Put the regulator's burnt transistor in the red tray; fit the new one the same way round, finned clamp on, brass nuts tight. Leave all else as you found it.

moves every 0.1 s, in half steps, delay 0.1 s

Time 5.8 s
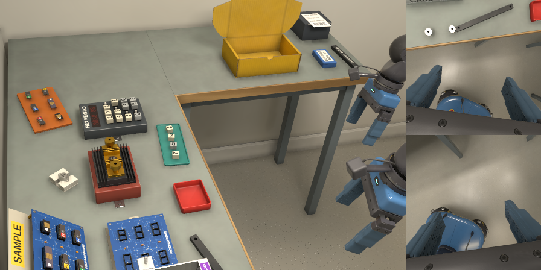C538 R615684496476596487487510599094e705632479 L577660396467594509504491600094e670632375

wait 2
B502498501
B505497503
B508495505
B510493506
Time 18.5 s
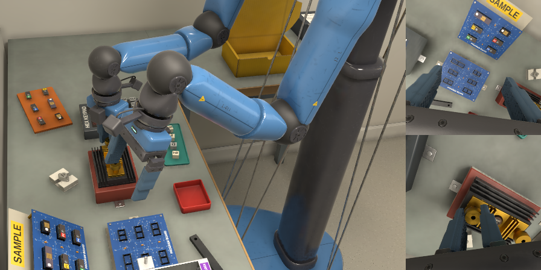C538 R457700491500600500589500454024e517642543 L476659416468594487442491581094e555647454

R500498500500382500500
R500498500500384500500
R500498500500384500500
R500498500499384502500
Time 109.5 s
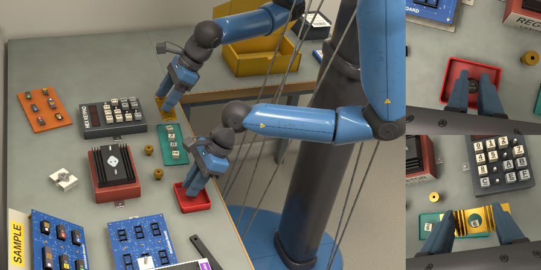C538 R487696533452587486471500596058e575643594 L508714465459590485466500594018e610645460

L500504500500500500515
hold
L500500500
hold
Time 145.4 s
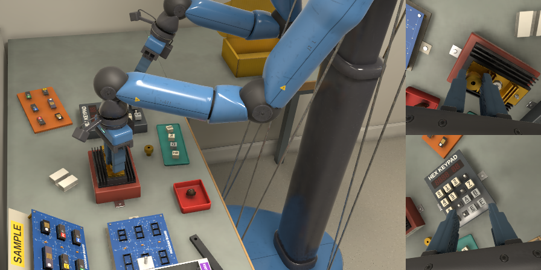C538 R468687553456589491512516598047e572647573 L463699469500600500442500581024e543644467

hold
hold
L500498500500492500500
L502498501500450500500
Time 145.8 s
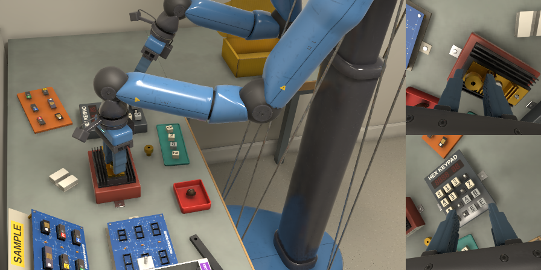C538 R468687553456589491512516598047e572647573 L463700469500600500441500581033e543644467

L500500500500406500500
L500500500500386500500
L500498500500382500500
L500500500500382500500
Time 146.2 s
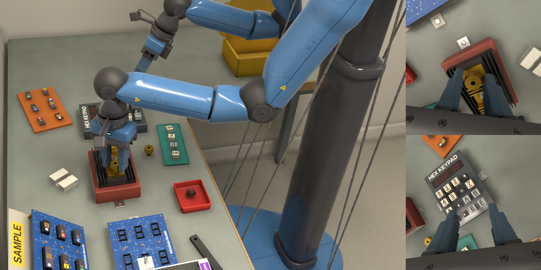C538 R468687553456589491512516598047e572647573 L463699469500600500403500524033e543644467

L500500500500382500500
L500500500500382500500
L502500501500384500500
L502500501500384500500
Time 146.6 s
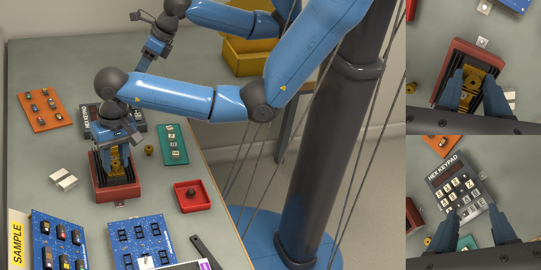C538 R468687553456589491512516598047e572647573 L463700469500600500421500439033e543644467

L500498500500382500500
L500498500500382500500
L500500500500382500500
L500500500500382500500
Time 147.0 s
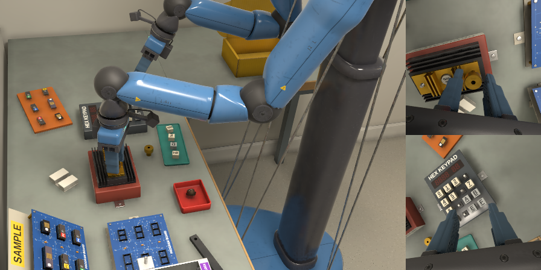C538 R468687553456589491512516598047e572647573 L463699469500600500498500400033e543644467

L500500500500384500500
L500500500500382500500
L500500500500382500500
L500498500500382500500
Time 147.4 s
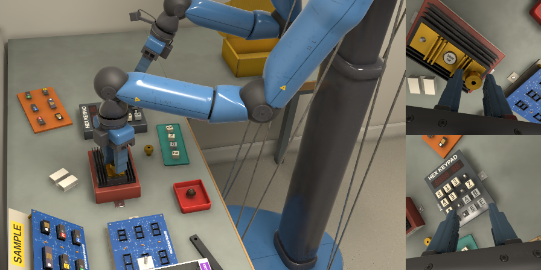C538 R468687553456589491512516598047e572647573 L463700469500600500577500436033e543644467

L500498500500382500500
L500500500500382500500
L500500500500382500500
L500498500499382502500
